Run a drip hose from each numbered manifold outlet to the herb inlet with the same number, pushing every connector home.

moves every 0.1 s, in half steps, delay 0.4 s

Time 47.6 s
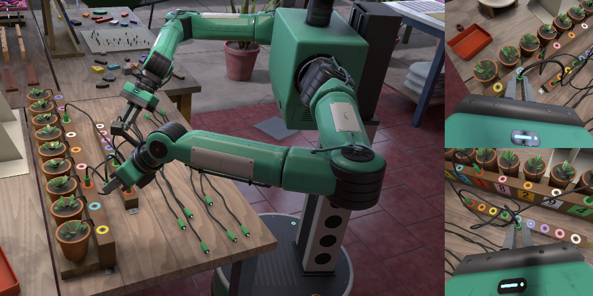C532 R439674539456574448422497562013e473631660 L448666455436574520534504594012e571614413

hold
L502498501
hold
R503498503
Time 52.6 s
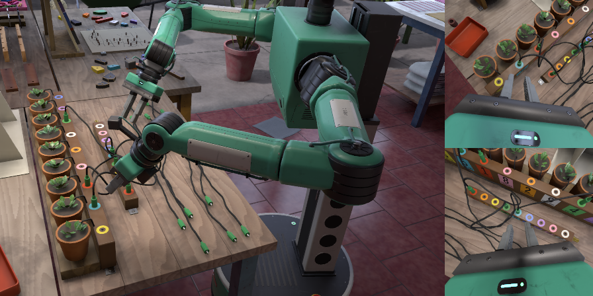C532 R444666543463584460415486550026e472619659 L452662455449584517544508590023e569611414

R493494570534480497500 L536486507477510475500e468468510
R487500576532480496500 L538494508477512475500
R484504581531482498500 L541500514478512476500
R484506581533482499500 L544510519480512475500
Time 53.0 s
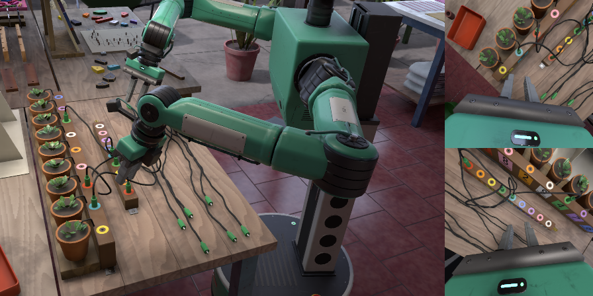C532 R445658554469592476408478533026e472607660 L459655453466594507553513584023e565608414

R485506579534482497500 L544516522480510475500
R485504579534480497500 L544522522478510476500
R485510579533480499500 L544526522478512476500
R485514576533482499500e507486514 L541528522480512475500
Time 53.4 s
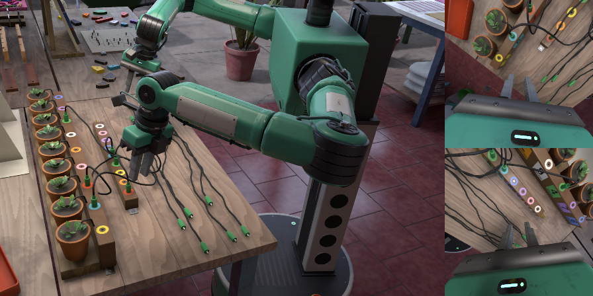C532 R442658570473596494404474514026e474602664 L467654455483598493562516577023e560603416

R483518575534482497500e505490510 L536530520478510476500
R486520572532480496500e503494505 L533534517478510476500
R486528569532480496500e502500504 L532536515478512476500
R484530568533482499500e500500500 L531538513480512475500
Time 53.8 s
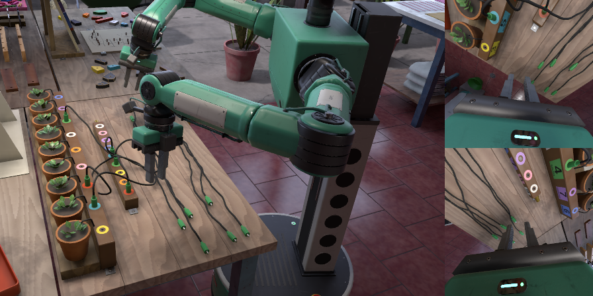C532 R438660586473595514404474493026e476599668 L476659459500598478571515568023e554601418

R487536565533482499500 L529540512480510475500
R488540563533480499500 L525542511480510477500
R486544562533480499500 L525542511480512477500
R486544559531482498500 L525542511478512476500e435500536
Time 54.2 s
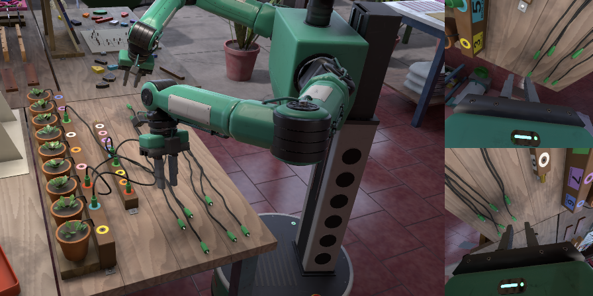C532 R434666601472590533405481474026e477597670 L483667462514592462579512560023e544598421

R489544556531482498500 L521540510480510477500
R490542552528484498500 L516538509483508480500
R494538534518488500500 L513534506489506488500
R497530516510494501500 L510528503494504495500
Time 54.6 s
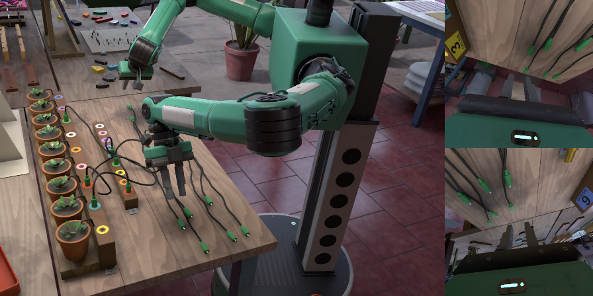C532 R431674614467580550410490457026e477599671 L488676464526581447586506551023e533598427

R500516506 L506514502
hold
hold
L502498501
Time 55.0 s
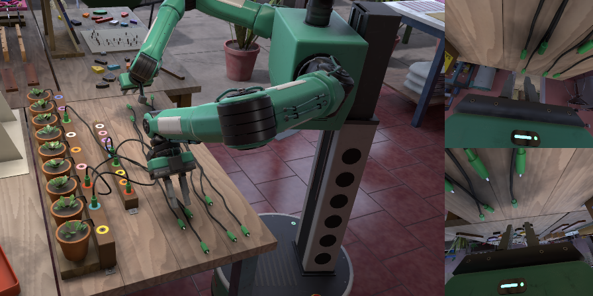C532 R428684623462571559415499447026e476602670 L491684465532571437589501546023e522600433

hold
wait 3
R503500500
hold
hold
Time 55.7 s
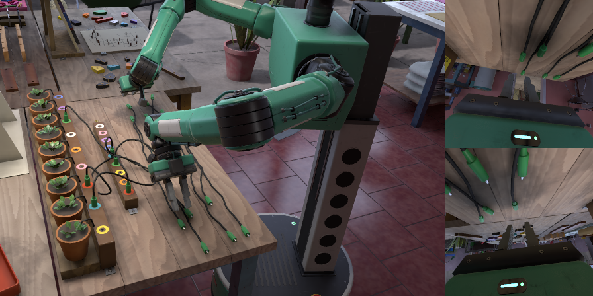C532 R428685624462571560415500447026e476603669 L491686465532571437589501546023e521601434

hold
R502516501 L500512500
R502534501500502500500 L500528500
R503548503 L499542502
R503550503500502500500 L499548502501500498500
R503540503 L499540502
